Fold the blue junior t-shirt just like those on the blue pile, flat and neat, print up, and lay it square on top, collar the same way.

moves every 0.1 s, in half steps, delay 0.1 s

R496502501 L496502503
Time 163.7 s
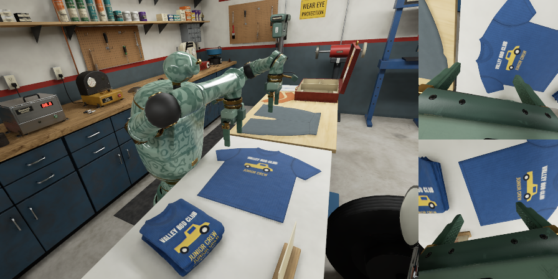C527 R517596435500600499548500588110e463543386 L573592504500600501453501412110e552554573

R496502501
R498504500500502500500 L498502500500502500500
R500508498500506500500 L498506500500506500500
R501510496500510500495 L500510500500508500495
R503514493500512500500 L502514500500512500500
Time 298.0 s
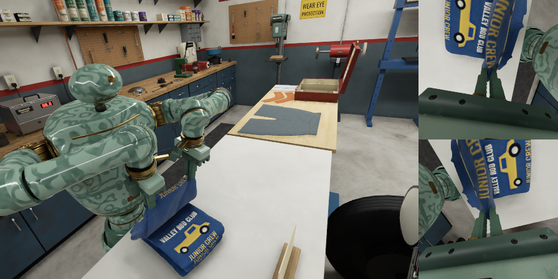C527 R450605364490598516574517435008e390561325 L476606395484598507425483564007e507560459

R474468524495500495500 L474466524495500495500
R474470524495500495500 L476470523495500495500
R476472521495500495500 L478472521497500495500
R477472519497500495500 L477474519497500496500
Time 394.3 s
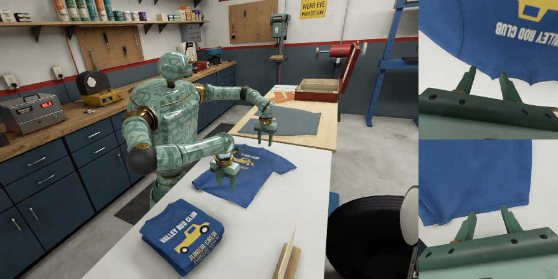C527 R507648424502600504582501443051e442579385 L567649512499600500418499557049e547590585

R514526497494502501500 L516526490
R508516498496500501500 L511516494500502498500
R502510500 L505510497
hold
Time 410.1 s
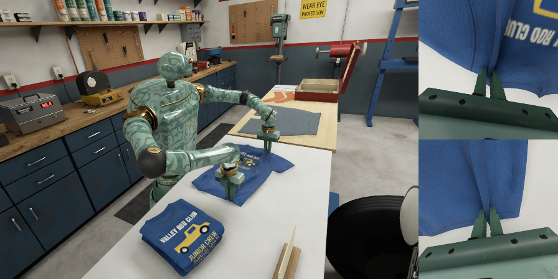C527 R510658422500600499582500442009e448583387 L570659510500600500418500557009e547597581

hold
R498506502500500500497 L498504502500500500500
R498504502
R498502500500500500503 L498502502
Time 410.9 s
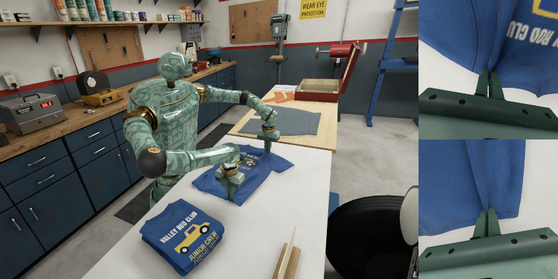C527 R510658422500600499581500442004e448583387 L570659510500600500418500557005e547597581

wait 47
L498502500
hold
hold
R498500500 L498500500
R498498500 L498498500
R498494500 L496494501
R496490503 L496488503
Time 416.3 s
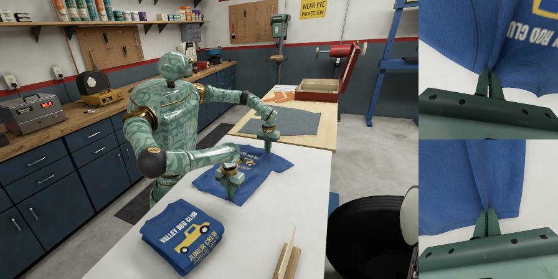C527 R510658422500600499581500442004e448583387 L570659510500600500418500557005e547597581

R496484503 L498482502
R498480500 L498480500
R500476498 L498476500
R500474500 L498472500
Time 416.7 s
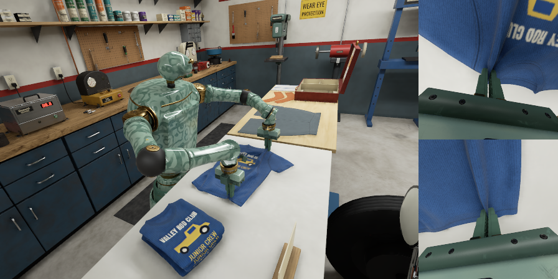C527 R510654422500600499581500442004e448581387 L570655510500600500418500557005e547595581

R500470500 L498468500
R502466498500498500500 L498464500
R504462497 L500460500500498500500
R505458497500498500500 L500458500
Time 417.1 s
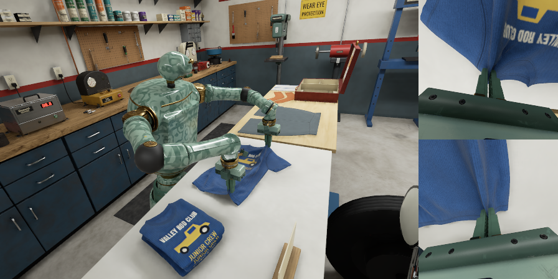C527 R511648422500600499582500443004e447578387 L570648510500600500418500557005e548591582

R505454497 L500454500500498500500
R507452496500498500500 L502450500
R509450496500498498500 L502448500498498498500
R511448494497498495500 L502448498497496495500
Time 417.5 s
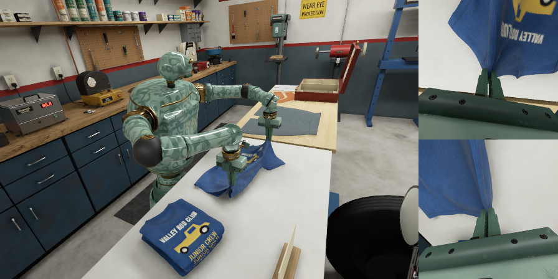C527 R513637421500600500583499444004e447572387 L571638509500600500417500556005e548585581

R512442491494496493500 L504442497496496491500
R516438490494496491500 L507438496494498491500
R520436490494496489500 L513436495494498489500
R526436487493496487500 L517434492493496487500
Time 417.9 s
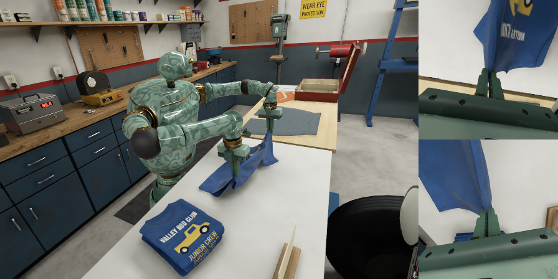C527 R517625418505600497584494446004e447566388 L573625508506600497416507554005e548579582

R531432483491496486500 L522430487493496485500
R533432481490496484500 L526430487491496486500
R537430480490496484500 L529428484490496484500
R541430479490496484500 L529430484490496482500
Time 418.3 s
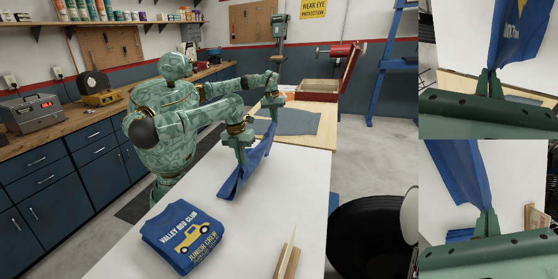C527 R524610415516598491584482449004e446558390 L578610506516598491416518551005e548572581

R542432477488498482500 L533432483490496482500
R542436477488498480500 L535434483488498482500
R542440477488496480500 L535438481488498482500
R541444479488496482500 L533442481490498482500
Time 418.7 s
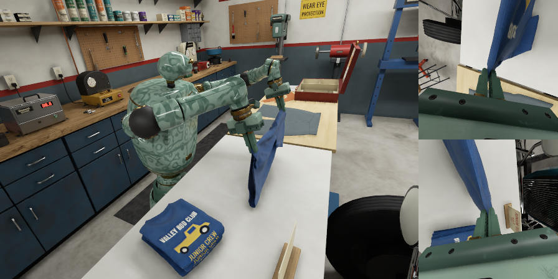C527 R533595409528594484582467453004e448552393 L586595502529594484418533547005e548567578

R539448480490498482500 L531448483490498482500
R537452480490498482500 L529452484488498482500
R535456481490498482500 L529456484490498482500
R533458481490500484500 L531458483490498484500
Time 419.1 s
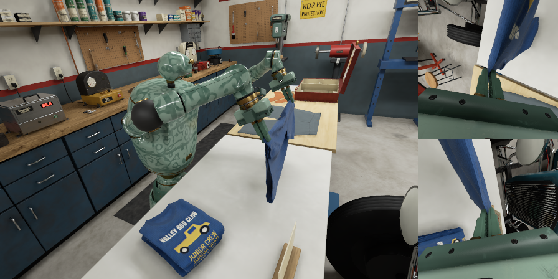C527 R543583404541588477578453458004e450548395 L594584497541588478422547542004e548564575

R533462481490500484500 L531460483490500484500
R535464483491500486500 L529462484491500486500
R533468483493500485500 L529466484493500485500
R529470484493500487500 L528470486493500487500
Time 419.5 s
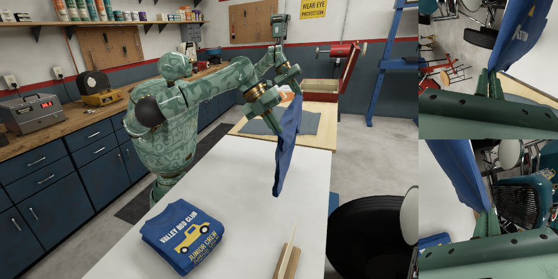C527 R551574400550582472572442461004e452547398 L602575493551582473428558539004e548563571

R527474484494500489500 L525472485494500489500
R528474486496500489500 L526474487494500489500
R524480489496500491500 L522478487494500491500
R520482488496500493500 L520482490496500493500
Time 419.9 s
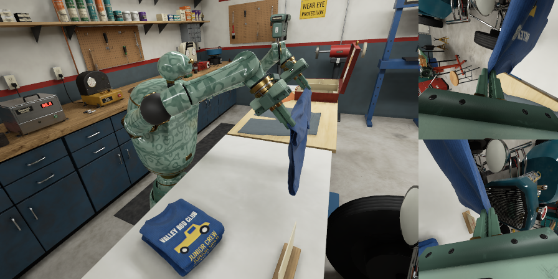C527 R558568396557576469567435464004e455546400 L609569490557576469433565536004e548562566

R518484490496500493500 L518484488496500493500
R516486490497500495500 L516486490497500495500
R515488493497500495500 L513488493497500495500
R511490496 L509490494
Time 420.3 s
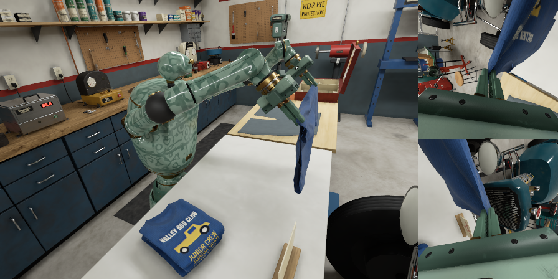C527 R563565393560573467564432465004e458546403 L614565487560573468436568535004e548561562

R507494496497500496500 L505492497
R505496497 L503494495498500498500
R502498498 L500496498
R498498500500500498500 L498498502500500498500
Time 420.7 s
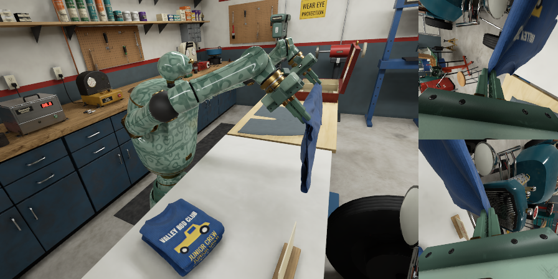C527 R566563391561571466563430466004e461546404 L617563485562571467437570534004e548560559

hold
L494500501
hold
hold
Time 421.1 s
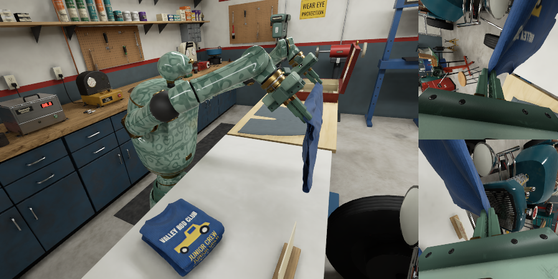C527 R566562391562571466562429466004e461546404 L618563485562571467438570534004e547560559

hold
hold
hold
hold
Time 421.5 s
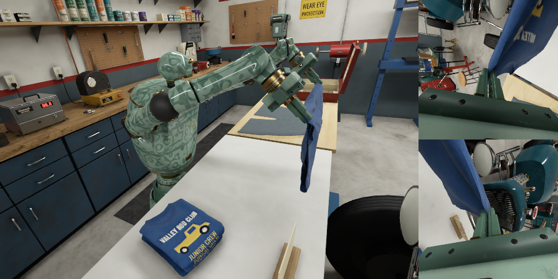C527 R566562391562571466562429466004e461546404 L618563485562571467438570534004e547560558

hold
hold
hold
hold
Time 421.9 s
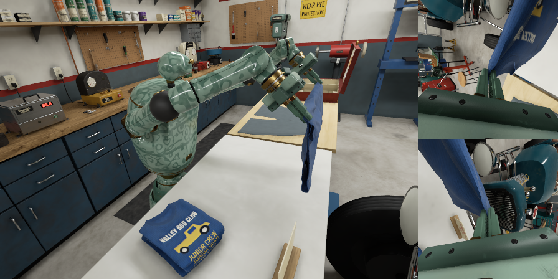C527 R566562391562571466562429466004e461546404 L618563485562571467438570534004e547560559

hold
hold
R496502503 L495502503
R496504503 L495504503
R494506501 L493506504
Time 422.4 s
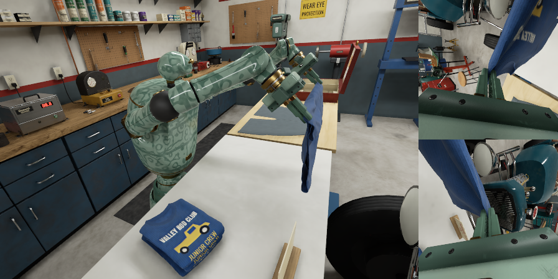C527 R567562391562571466562429466004e461546404 L618563485562571467438570534004e547560559

R492510502500500500500 L493508506
R492512502 L495512505500500502500
R492516502500500502500 L495516505
R492520500 L493518506500500502500
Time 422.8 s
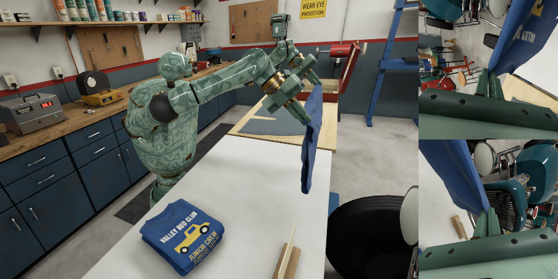C527 R566564391562571466562430466004e460547404 L618565485562571467437570534004e548561559

R490520500502500502500 L493520507
R488522500502500502500 L491522508500500502500
R488524502502500502500 L492526510501500504500
R489528504501500504500 L489528508501500504500
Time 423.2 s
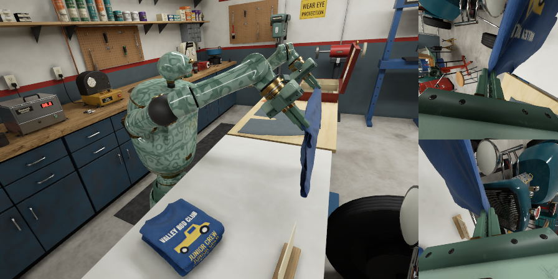C527 R565569391560572467564431465004e459548402 L617569486561572467436569534004e548563561

R489530504501500504500 L489528508503500504500
R485530507503500504500 L485528507503500504500
R481530508503500504500 L481530508501500504500
R478530511501500504500 L478532513501500504500
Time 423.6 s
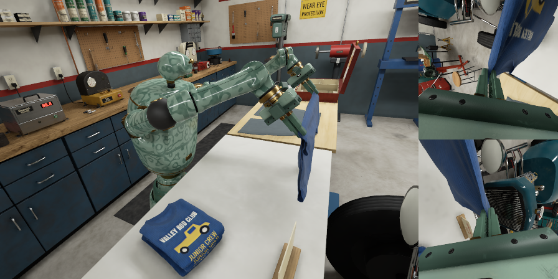C527 R563575391558575468565433464004e458551400 L616575488559575469434567535004e549566563

R474534513501500504500 L475534515503500504500
R470536514503500504500 L471534516503500505500
R469536517503500505500 L466534515503500505500e501514506
R463536518503500505500 L463536520503500505500
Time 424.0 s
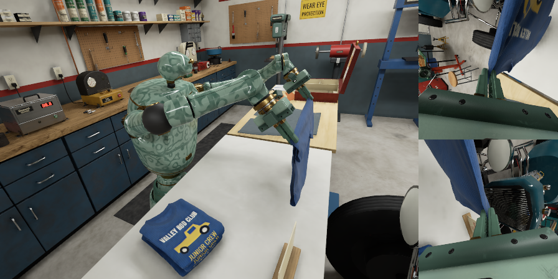C527 R559582394556577469567436464004e455553397 L611582490556577470432564536004e550570568

R459536521503500505500 L460536523503500505500
R456538523503500505500 L456538523503500505500
R456538523503500505500 L456538523503500505500
R452540526504500507500 L452540526504500507500
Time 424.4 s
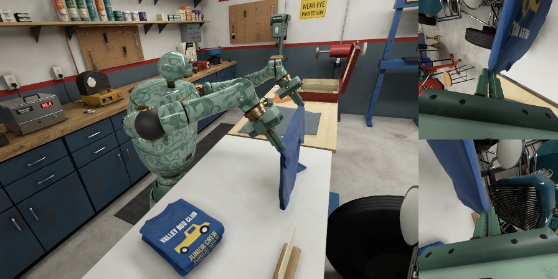C527 R551590398553579471570439462004e450555393 L603590494554579471430561538004e549572576

R450542527504500507500 L450542527504500507500
R448542527504500507500 L448542527504500507500
R450542527504500507500 L448540527504500507500
R450542527503500505500 L450542527504500507500
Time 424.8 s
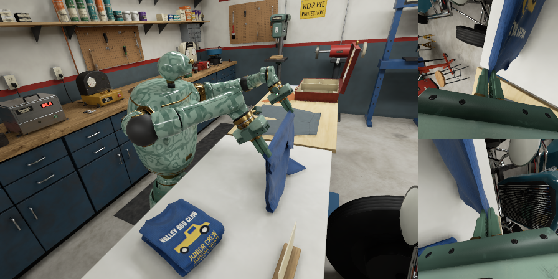C527 R541599403550582473572443461004e445558389 L593599500550582473427557539004e548575584

R452544524503500505500 L452544524504500507500
R452546524504500507500 L454546524504500507500
R454546524504500507500 L454546524504500507500
R454546526504500507500 L454546524504500507500
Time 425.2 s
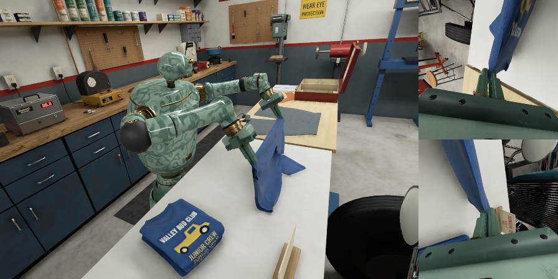C527 R531608409546585475575447459004e441561387 L583609505546585475425552540004e546578590

R454548526504500507500 L454548526504500507500
R454550524504500507500 L454548524503500505500
R452550524504500507500 L452550524505500505500
R452548526504500507500 L454548524506500507500
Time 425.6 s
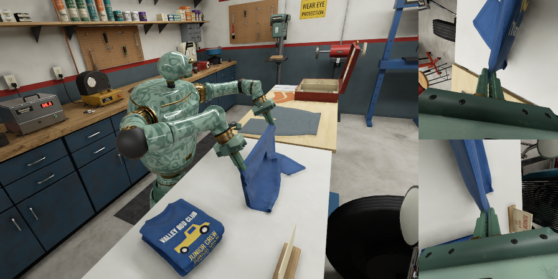C527 R522618414542588477577452458004e438565385 L574619510542588477422548541004e544582596

R454548526504500507500 L454548524504500507500
R456546523503500505500 L456546523504500507500
R456546523503500505500 L456546523504500507500
R458544523504502507500 L458542523503500505500
